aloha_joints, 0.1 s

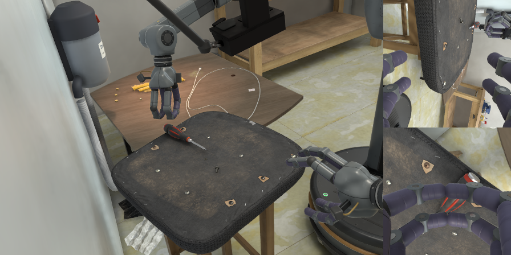R joints 61 76 -70 75 -84 65 -39, 661 -512 271, 26 15 -95, -79 -53 -30, 0, tips 23 -10 156, 22 6 156, -22 8 157, -22 -8 156. L joints 40 30 -46 63 -66 75 -93, 661 6 272, -11 -90 -42, -5 -42 91, 114, tips 22 67 176, 22 -67 176, -22 -67 176, -22 67 176. Torso joints 526. Camera 1243 319 873, -53 -65 -54, -71 69 -14
[0.702, 0.522, -0.812, 1.096, -1.150, 1.306, -1.615, 0.75, 0.022, 0.067, 0.176, 0.022, -0.067, 0.176, -0.022, -0.067, 0.176, -0.022, 0.067, 0.176, 1.059, 1.333, -1.229, 1.305, -1.465, 1.136, -0.681, 0.00, 0.023, -0.010, 0.156, 0.022, 0.006, 0.156, -0.022, 0.008, 0.157, -0.022, -0.008, 0.156, 0.526]

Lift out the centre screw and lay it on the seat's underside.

[0.702, 0.523, -0.811, 1.097, -1.149, 1.306, -1.615, 0.76, 0.022, 0.067, 0.176, 0.022, -0.067, 0.176, -0.022, -0.066, 0.176, -0.022, 0.067, 0.176, 1.074, 1.310, -1.226, 1.222, -1.474, 1.211, -0.594, 0.00, 0.023, -0.008, 0.155, 0.022, 0.004, 0.154, -0.022, 0.005, 0.154, -0.022, -0.005, 0.154, 0.526]
